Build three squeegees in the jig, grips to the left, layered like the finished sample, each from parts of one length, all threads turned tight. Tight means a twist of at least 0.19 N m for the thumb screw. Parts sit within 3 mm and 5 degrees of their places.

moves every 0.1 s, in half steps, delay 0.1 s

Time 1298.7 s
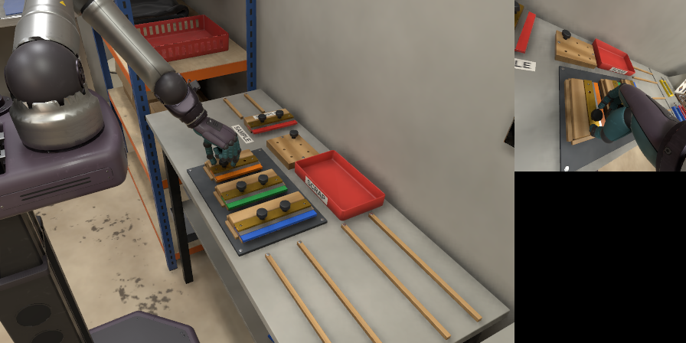C538 R479661472500600499599500485022t515521624i515573625m507544574r490540566l479539559e394544491

R556462542502486499500
R579474559500474500500
R590486568500466500500
R595494572503464501500e574512511
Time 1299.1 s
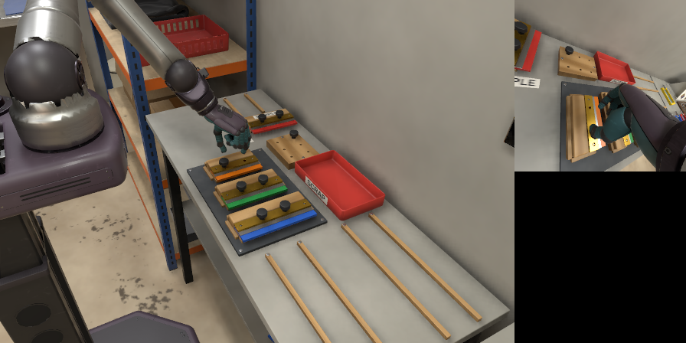C538 R487654479500600499600500491022t515521624i515573625m507544574r490540566l479539559e403536490

R595496572502462499500e576518510
R596496571502462499500e579518508
R595496569502462499500e581520504
R594498570502462499500
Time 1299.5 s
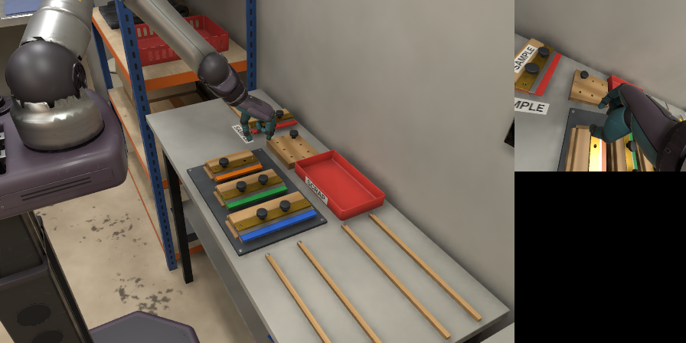C538 R504653492500600500599500514022t515521624i515573625m507544574r490540566l479539559e417538491

R591498570502462499500
R585502564502466499500
R575510556502474499500
R556520542503482501500
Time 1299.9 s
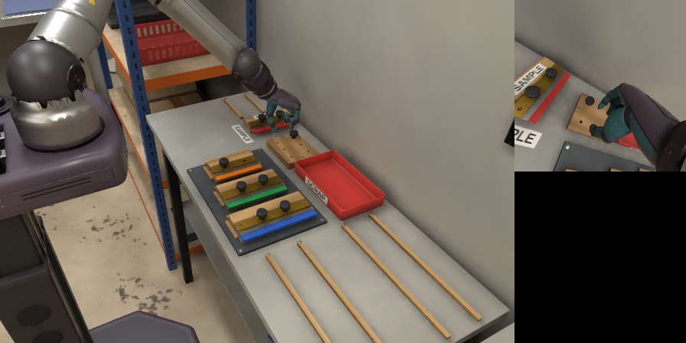C538 R521654505500600500593500536022t515521624i515573625m507544574r490540566l479539559e432541490

R535530528
R516526513
hold
hold
